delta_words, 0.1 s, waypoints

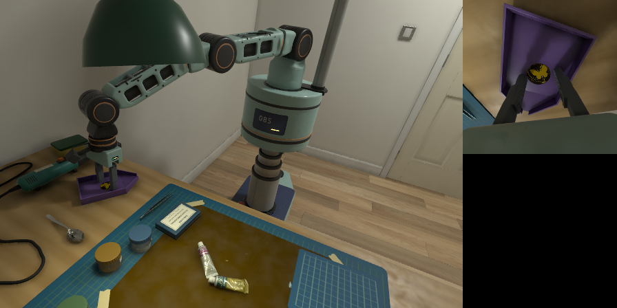R -307 483 577, -3 100 -6, -86 0 51, 45. Camera 487, 5 51 86, 99 -10 0

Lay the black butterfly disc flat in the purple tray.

R up 15 tipaway 0 open 1
